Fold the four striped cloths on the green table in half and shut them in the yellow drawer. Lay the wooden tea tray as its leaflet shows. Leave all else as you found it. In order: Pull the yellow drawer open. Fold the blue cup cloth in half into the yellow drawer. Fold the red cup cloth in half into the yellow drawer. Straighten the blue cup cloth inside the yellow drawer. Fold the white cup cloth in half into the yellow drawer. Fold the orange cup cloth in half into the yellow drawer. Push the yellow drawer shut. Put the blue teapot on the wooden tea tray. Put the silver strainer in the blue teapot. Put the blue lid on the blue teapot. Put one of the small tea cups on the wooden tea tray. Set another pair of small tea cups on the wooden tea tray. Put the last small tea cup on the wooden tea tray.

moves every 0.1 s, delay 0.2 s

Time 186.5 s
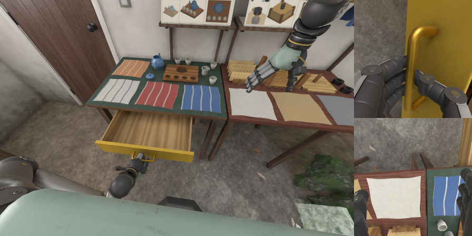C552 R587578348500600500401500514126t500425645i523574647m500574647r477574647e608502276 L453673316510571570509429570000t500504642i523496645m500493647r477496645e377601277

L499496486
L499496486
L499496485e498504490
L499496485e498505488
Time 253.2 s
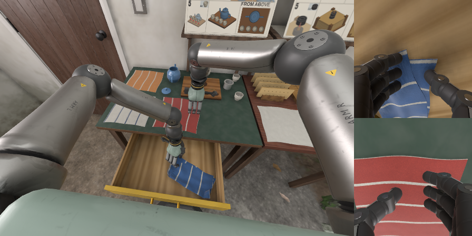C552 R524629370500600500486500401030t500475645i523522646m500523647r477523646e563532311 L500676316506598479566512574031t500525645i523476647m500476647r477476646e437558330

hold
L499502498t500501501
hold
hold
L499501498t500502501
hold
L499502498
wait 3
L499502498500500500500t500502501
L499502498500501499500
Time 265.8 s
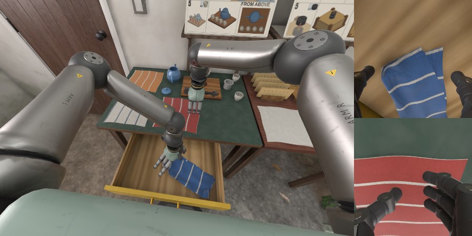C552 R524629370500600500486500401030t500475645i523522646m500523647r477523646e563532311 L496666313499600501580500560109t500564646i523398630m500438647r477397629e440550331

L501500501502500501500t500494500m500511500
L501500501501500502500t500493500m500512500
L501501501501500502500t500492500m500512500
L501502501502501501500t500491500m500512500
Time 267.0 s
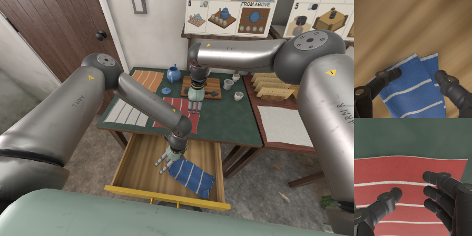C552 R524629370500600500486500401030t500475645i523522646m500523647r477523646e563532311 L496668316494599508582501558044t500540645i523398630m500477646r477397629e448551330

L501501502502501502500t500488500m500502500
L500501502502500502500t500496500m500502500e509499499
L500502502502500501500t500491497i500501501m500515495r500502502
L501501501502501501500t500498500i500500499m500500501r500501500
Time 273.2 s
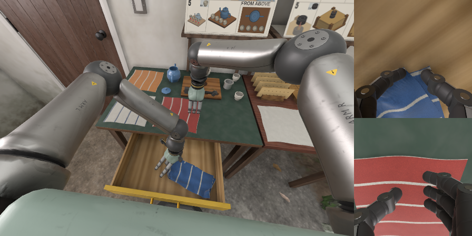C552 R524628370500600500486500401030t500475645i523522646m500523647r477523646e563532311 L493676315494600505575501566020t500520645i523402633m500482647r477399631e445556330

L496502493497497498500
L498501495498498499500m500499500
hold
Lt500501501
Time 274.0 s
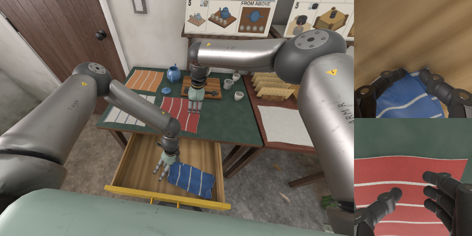C552 R524628370500600500486500401030t500475645i523522646m500523647r477523646e563532311 L491676312499600499571502571018t500518645i523402633m500482647r477399631e438557331

L500502497499513501500t500480491i500503502m500530484r500504504
L499501497500514501500t500478489i500506505m500531481r500505504
L500500498500514500500t500483492i500507505m500521488r500506505
L500501498500513500500t500506504i500492493m500490506r500493494
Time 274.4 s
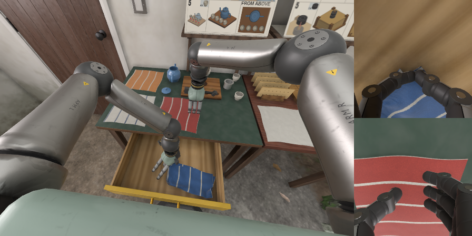C552 R524628370500600500486500401030t500475645i523522646m500523647r477523646e563532311 L491676311498600498582503557000t500510641i523404635m500497641r477404635e439556330

L500501498500513500500t500505503m500492505
L500501498500513500500t500498500i500490492m500504500r500493494
L500502498500513500500t500488495i500497498m500520490r500500499
L500501498500513500500t500485493i500503502m500526485r500505504
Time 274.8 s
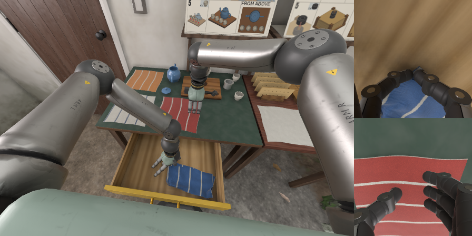C552 R524628370500600500486500401030t500475645i523522646m500523647r477523646e563532311 L491676311498600499593502537000t500510643i523403634m500492645r477400632e441555331

L499501497500514500500t500488495i500507505m500519490r500507506
L499501497500513500500t500493498i500507505m500511495r500506504
L500502498499513500500t500494498i500507504m500510495r500504503
L500502498499510500500t500495499i500507504m500509496r500503502
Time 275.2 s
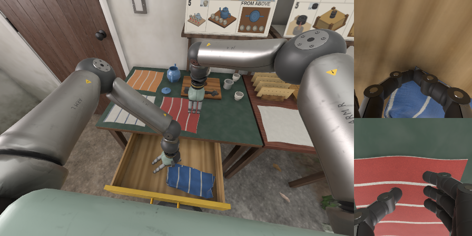C552 R524628370500600500486500401030t500475645i523522646m500523647r477523646e563532311 L491676310498600500598502520000t500508642i523407637m500496644r477407638e442554331

L499502498500505501500t500497499i500507504m500508496r500504503
Lt500498500i500507504m500507497r500502501
Lt500504503i500484488m500495502r500486489
Lt500505503
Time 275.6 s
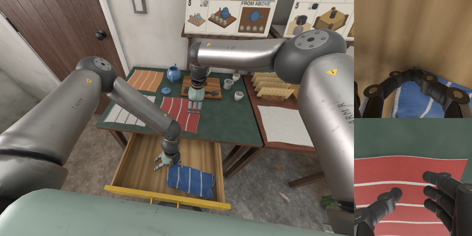C552 R524628370500600500486500401030t500475645i523522646m500523647r477523646e563532311 L491676310498600500600502509000t500508642i523414641m500495645r477412640e443553331

L500499499500500500500t500506504m500495502r500485488
L500500498t500507503r500493494e496506500
L500499498t500510503m500494501e492509500
L500498498t500511502e493507500
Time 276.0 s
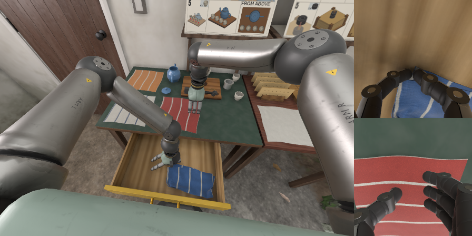C552 R524628370500600500486500401030t500475645i523522646m500523647r477523646e563532311 L491676310498600500600502508001t500510644i523399630m500491646r477399631e443552331

L501498499t500511502e495505500
Lm500499500
L500499499t500503500
Lt500497499
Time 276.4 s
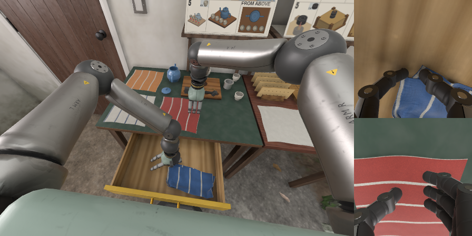C552 R524629370500600500486500401030t500475645i523522646m500523647r477523646e563532311 L491676310498600500600502508015t500519646i523398629m500486647r477397629e440556331

Lt500496499
Lt500496499
Lt500497499
hold
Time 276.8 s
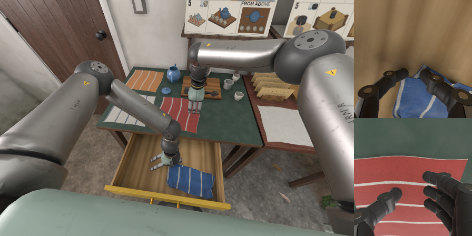C552 R524629370500600500486500401030t500475645i523522646m500523647r477523646e563532311 L491676310498600500600502509015t500518646i523398629m500486647r477397629e440556331

hold
hold
L500493500500496499500t500501500m500499500
L501487500500493499500
L501485500500491499500
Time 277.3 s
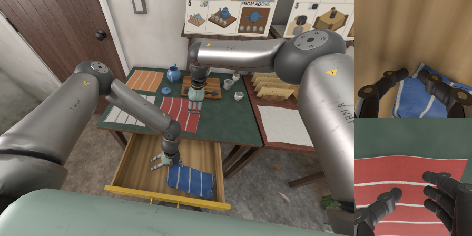C552 R524629370500600500486500401030t500475645i523522646m500523647r477523646e563532311 L491675310498600500600502509013t500516645i523398629m500486647r477397629e440556331

L500486501500489499500m500499500
L499486501500487499500t500504500m500495500
L499486500500487500500t500507500m500492500
L499485500500486500500t500510500m500489500
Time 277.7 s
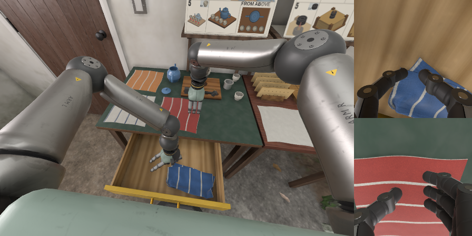C552 R524629370500600500486500401030t500475645i523522646m500523647r477523646e563532311 L491669310500600500597500524015t500517645i523398629m500485647r477397629e436553331

L498485501500485500500t500510500m500490500
L497487501500486500500
L497488501500486500500
L496489501500486500500
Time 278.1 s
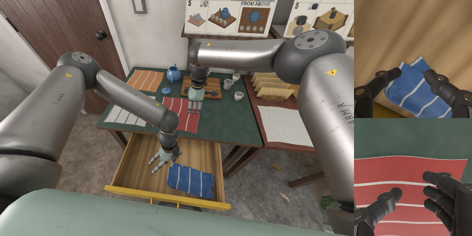C552 R524629370500600500486500401030t500475645i523522646m500523647r477523646e563532311 L490663311500600500590500544035t500527645i523398629m500474647r477397629e433550330

L496490501500486500500
L495492501500487501500e496494499
L495495501500489501500
L496496501500490500500
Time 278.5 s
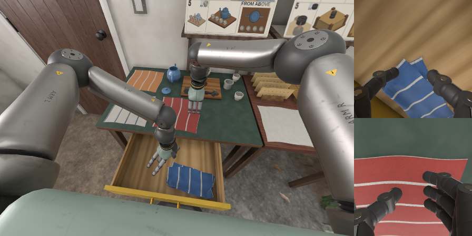C552 R524629370500600500486500401030t500475645i523522646m500523647r477523646e563532311 L488658312500600499577500564040t500529645i523398629m500472647r477397629e429547330

L496497501500492500500
L497498500500495500500
hold
hold
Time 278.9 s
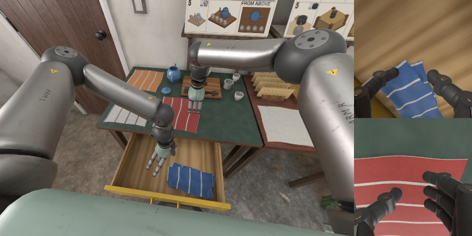C552 R524628370500600500486500401030t500475645i523522646m500523647r477523646e563532311 L486657313500600499569501573040t500529645i523398629m500472647r477397629e427546329

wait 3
Lt500507502i500503503m500493501r500504503
Lt500522504i500512509m500480503r500513509
Lt500537502i500522515m500464502r500519513
Lt500537500i500525515m500462499r500524514
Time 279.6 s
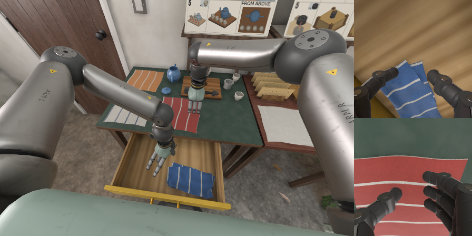C552 R524628370500600500486500401030t500475645i523522646m500523647r477523646e563532311 L486657313500600499568501573045t500532646i523399630m500469648r477400631e427546329

Lt500531496m500475497
Lm500485497
Lm500493498
hold
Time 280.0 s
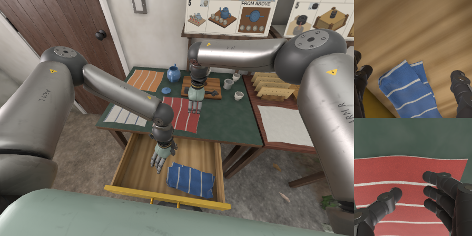C552 R524628370500600500486500401030t500475645i523522646m500523647r477523646e563532311 L486657313500600499568501573121t500570647i523423646m500431648r477423645e427546329

Rt500498500i500502500m500502500r500502500 L500498499t500500499i500503500m500501499r500503500
Rt500497500i500504500m500503500r500503500 L499492499501498500500t500496499i500506500m500505499r500506500
R501499499 L498485500501496500500t500492500i500509500m500508500r500509500
R501500499i500502500 L498481501500495500500t500490500i500510500m500510500r500510500
